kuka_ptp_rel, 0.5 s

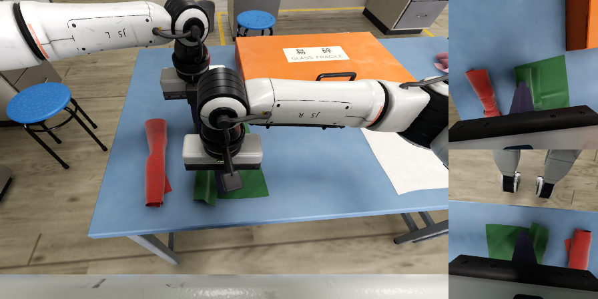R joints 76 14 -85 109 -102 96 -87, 345 2 18, -1 0 -100, -1 100 0, 0. L joints 93 18 -99 81 -85 83 68, 502 60 43, -1 0 -100, 8 -100 0, 0. Torso joints 300. Base. Head 0 55. Camera 142 0 458, 57 0 -82, 0 -100 0

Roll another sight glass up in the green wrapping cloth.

R: PTP_REL {A1 -0.09, A2 0.07, A3 -0.10, A4 0.01, A5 -0.12, A6 -0.10, A7 -0.05}
R: GRIP(1.0)
L: PTP_REL {A1 0.03, A2 -0.41, A3 -0.22, A4 -0.24, A5 -0.13, A6 0.26, A7 0.18}
L: GRIP(3.9)
